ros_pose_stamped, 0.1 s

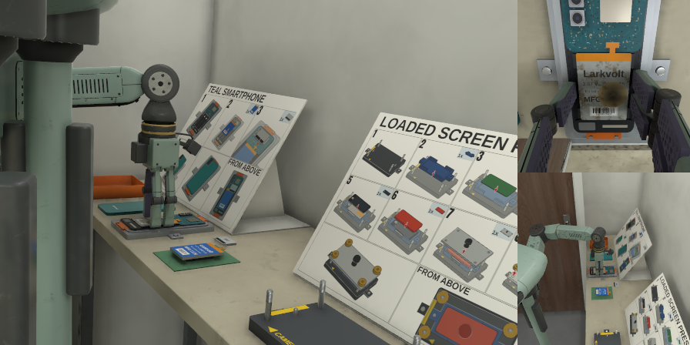R 597 -233 33, 0 -1 -100, -92 -39 1, 57. Base. Camera -461 -249 333, 97 -16 -19, -15 -99 8
pose: {position: {x: 0.5966, y: -0.2328, z: 0.0329}, orientation: {x: 0.834, y: -0.551, z: 0.000, w: 0.003}}
gripper: {position: 0.0570}
base: {forward: 0.0000, left: 0.0000, turn_left: 0.000}

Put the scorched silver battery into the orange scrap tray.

pose: {position: {x: 0.5966, y: -0.2328, z: 0.0299}, orientation: {x: 0.835, y: -0.551, z: 0.000, w: 0.001}}
base: {forward: -0.0001, left: -0.0001, turn_left: 0.000}
